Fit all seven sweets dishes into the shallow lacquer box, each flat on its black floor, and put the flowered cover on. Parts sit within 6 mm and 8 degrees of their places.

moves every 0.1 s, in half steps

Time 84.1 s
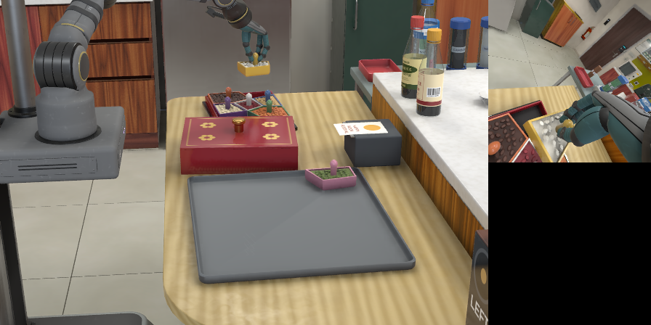C522 R506644789500600499582501557007t512529604i520547605m505549605e415587741

R517576575504472500500e558564509
R512580542504484500500e536552508
R507566514
R504548502
R502524498
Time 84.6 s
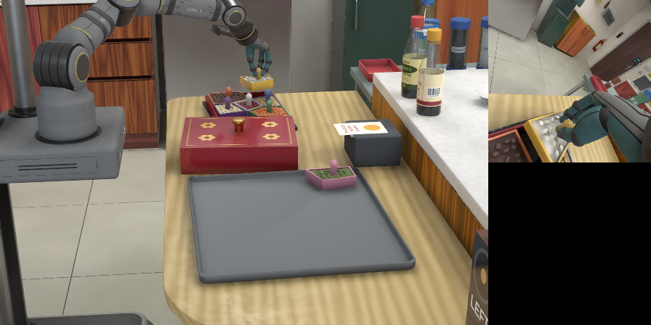C522 R508658800500600500574500567007t512529604i520547605m505549605e423597743

R502510496
hold
hold
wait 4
R500496498
hold
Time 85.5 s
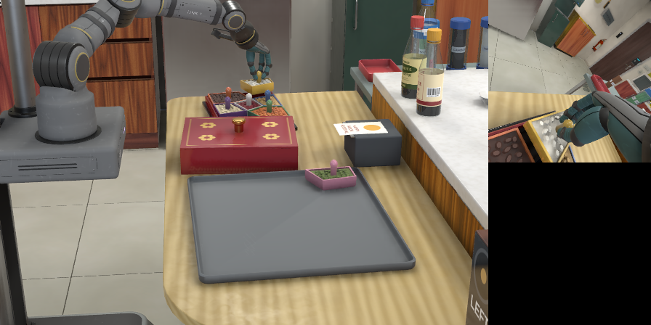C522 R508660800500600500574500567007t512529604i520547605m505549605e423597743

hold
R500500498
R498502498502500504500
R498506496502500506500
R498508496
R500510496
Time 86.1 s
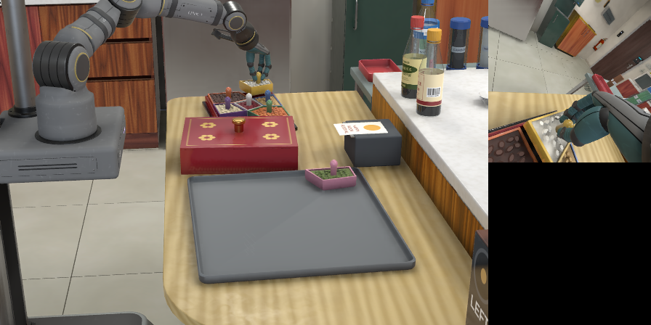C522 R508661800498600501574501567007t512529604i520547605m505549605e424597743

R500510498
R500510498
R500510498
R500512498
R500512498
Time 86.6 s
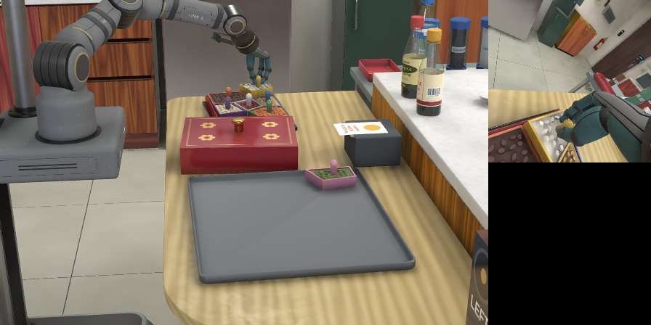C522 R508663799497600501574501567007t512529604i520547605m505549605e424598743

R500512498
R500512498
R500512498
R500512498
R500512500
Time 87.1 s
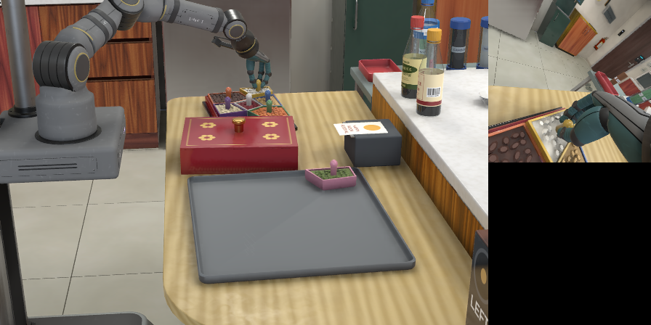C522 R508666799497600501574501567007t512529604i520547605m505549605e425599743

R500510498
R500508500
R500504498
hold
hold
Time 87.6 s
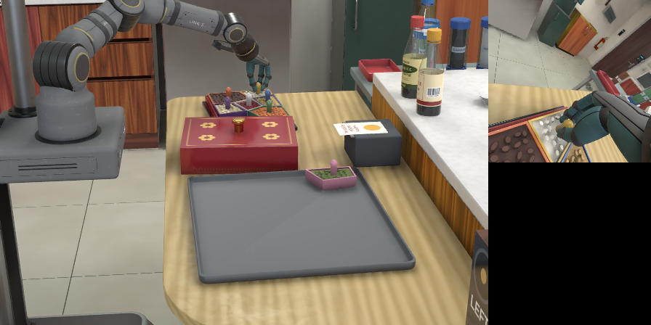C522 R508668800497600501574501567007t512529604i520547605m505549605e425600743

hold
Rt500505498i499497499m500498499
R500496498t500501500i500500501m500499500
Rt500499500i500501500m500501500
Rt500499500i500502500m500502500
R500496498t500498500i500502499m500503500
R500492498t500497500i500503500m500503500
R500484498t500492500i500510500m500508500
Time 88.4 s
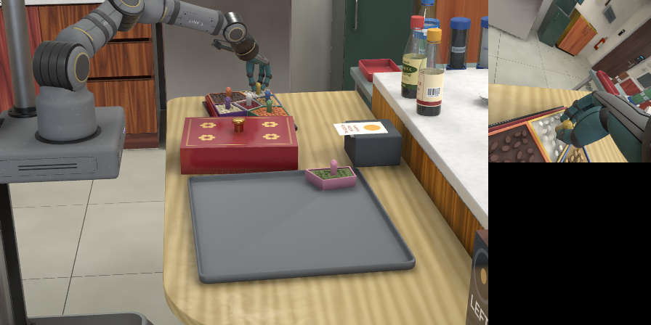C522 R508668799497600501574501567013t512526605i520550605m505552605e425600743

R502472496t500488500i500515500m500513500
R505452482500504500500t501489500i500514500
R510438462500512500500
R523444421500524500500m501503500
R533464382500538500500i500501500e478456489
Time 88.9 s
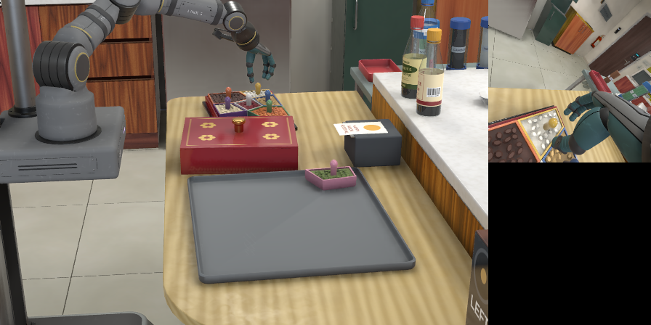C522 R509659794498600501578501563039t513514605i520566606m505565605e423594742

R540484354498546500500t500499500e481462489
R541494344498548500500e488472491
R543498342498550500500
R543500342498550500500
R543500342498550500500
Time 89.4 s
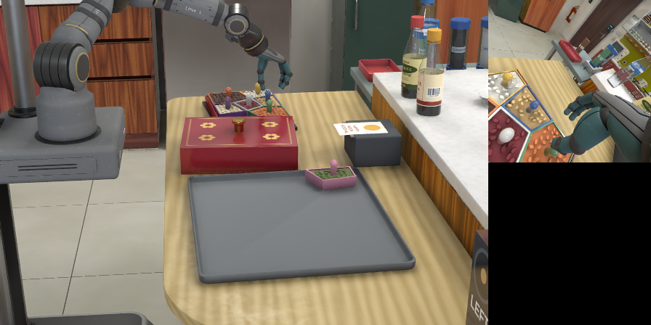C522 R518657764498600502594501533040t513513605i520566606m506566605e421587739

R543498342498550500500e518498489
R543498342498550500500e524506491
R543500342498550500500e532514493
R543500342498550500500e538516488
R543500342498550498500e545520486
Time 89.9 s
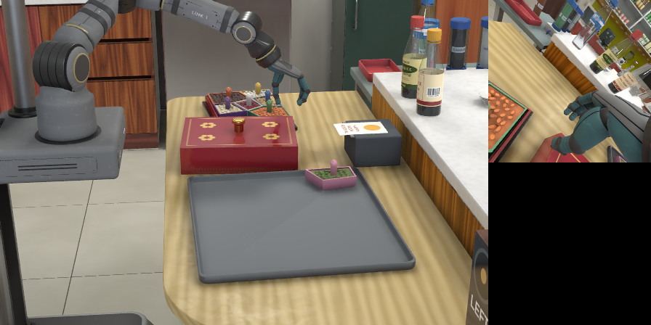C522 R527657731498600501600502498040t513513605i520566606m506566605e426588737

R543500342498550498500e551526482
R543500344498550498500
R543500344498550500500
R543498344498550500500
R543498342498548500500e568544455
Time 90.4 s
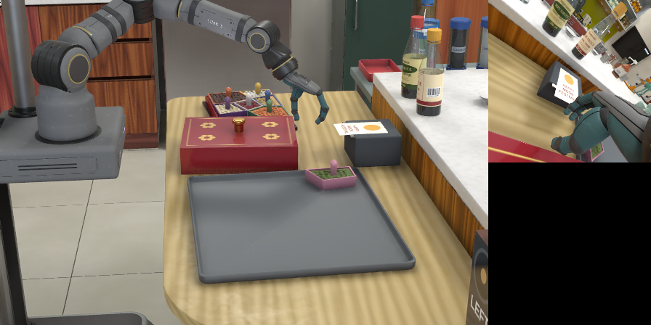C522 R536657699499600501593501462040t513513605i520566606m506566605e438593731

R543500344498548498500
R541500348498548498500
R538502356500546498500
R533510378500538498500
R526518403500530498500
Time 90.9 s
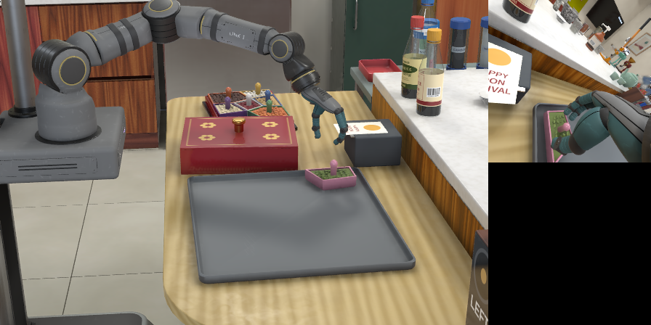C522 R544657669500600500575501434040t513513605i520566606m506566605e453603718

R517524437500520498500
R508524464
R503516486500504500500
hold
hold
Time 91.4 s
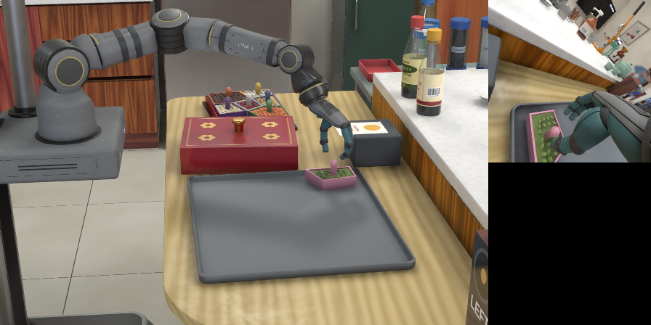C522 R546662660500600500569500428040t513513605i520566606m506566605e456607712

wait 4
R500500500
hold
hold
R498510498t500506500i500494500m500495500
R498522498e498516506
R498534498m500495500
R498538498t500505500i500494500m500495500
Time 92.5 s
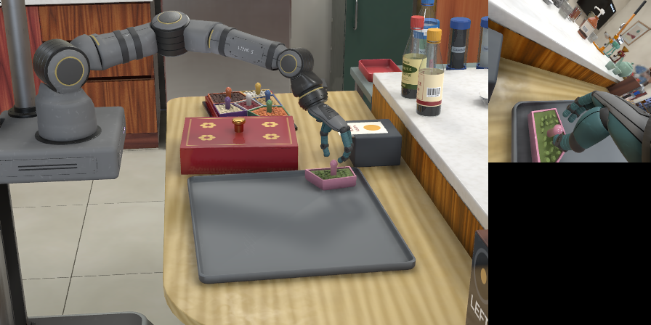C522 R546665660500600500569500428030t513518605i520560606m506561605e457609713

R498534498t500505500i500494500m500495500
R498528498t500505500i500494500m500495500
R500518498t500505500i500494500m500495500
Rt500505500i500494500m500495500
Rt500505500i500494500m500495500
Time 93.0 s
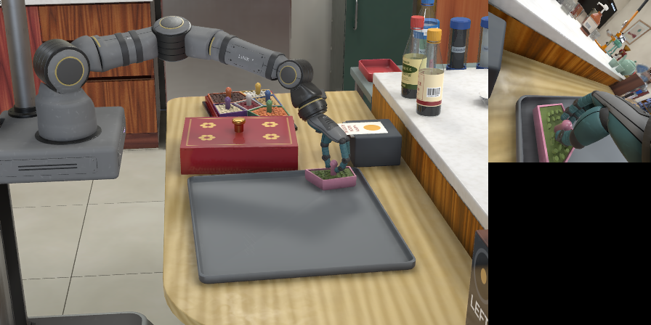C522 R546670660500600500569500428017t513524605i520553606m506554605e457611713

Rt500506500i500494500m500495500
Rt500506499i500494499m500495500
Rt500501499i499498499m500495500
Rt500504499i499497499m500499500
Rt500508498i499496499m499498499
